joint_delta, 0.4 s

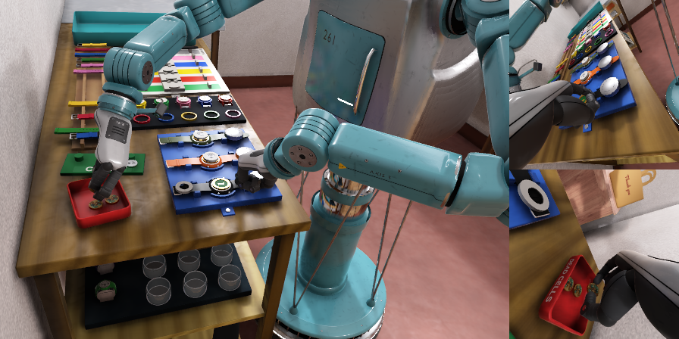R joints 72 9 -75 56 63 -39 -42, 656 3 839, 46 -11 -88, 22 98 -1, 9, tips 18 30 107, 17 64 108, 6 45 63. L joints 52 51 -66 113 77 -54 -28, 404 129 829, 0 -2 -100, -19 98 -2, 0, tips 33 -78 94, 29 -110 122, 5 -40 64. Torso joints 287. Base. Camera 735 593 1297, -47 -67 -57, -86 51 11

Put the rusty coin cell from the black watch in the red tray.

R499498500498500501500491t501515492i502487493m500500501 L503493490495481485512500t500500500i499509502m500500500 B500500500
